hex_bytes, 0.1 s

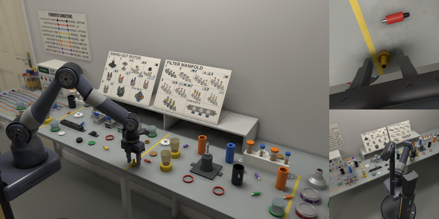R -160 828 1143, -1 100 1, 84 1 -54, 47. Base. Camera 853, 0 43 90, 100 1 0

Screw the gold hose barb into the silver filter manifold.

7FF80082480080080091C800800800
